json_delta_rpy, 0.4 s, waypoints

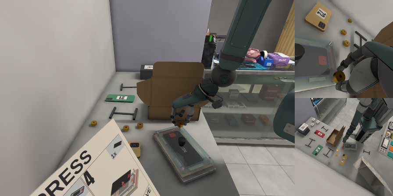R 398 240 55, 0 0 -100, 84 54 0, 8, tips 7 31 124, 22 62 125, 7 45 69. Base. Camera 78 664 452, 68 -55 -49, -62 -78 1

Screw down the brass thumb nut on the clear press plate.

{"arm": {"position": {"x": -0.1, "y": -0.6, "z": -0.3}, "grip": 0.10, "thumb": {"thumb_x": 7.3, "thumb_y": -3.7, "thumb_z": 0.1}, "index": {"index_x": -6.7, "index_y": 3.2, "index_z": 0.1}, "middle": {"middle_x": 0.0, "middle_y": 0.0, "middle_z": -0.8}}}
